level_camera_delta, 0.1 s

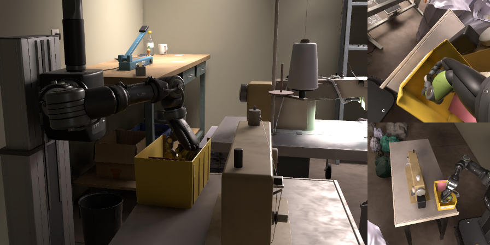R -17 394 1229, -41 90 11, 87 43 -24, 11, tips 19 31 97, 21 68 97, 6 50 62, -12 47 56, -25 44 52. Camera 1218, 0 22 97, 100 0 0

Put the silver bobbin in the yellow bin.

R500538500500500500489t500502498i501494497m500500500r500500500l500500500
